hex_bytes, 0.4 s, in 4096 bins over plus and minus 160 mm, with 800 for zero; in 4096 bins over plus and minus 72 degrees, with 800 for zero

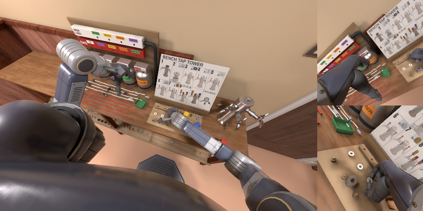R 82 712 337, 0 100 1, -10 -1 100, 6, tips 17 31 107, 18 60 109, 6 43 74, -10 40 66, -21 40 59. L -161 377 358, 0 100 0, -33 0 -94, 96, tips 15 12 123, 21 -106 124, 4 -106 125, -13 -107 122, -28 -104 102. Base. Camera 1507, 0 85 53, 100 0 0

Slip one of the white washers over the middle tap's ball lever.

8067F678B800800800FFF80C81E7E880E7DB7EF8017FA7C68018017C87FC7FF7D8800800800800800800000800800800800800800800800800800800800800800800800800800
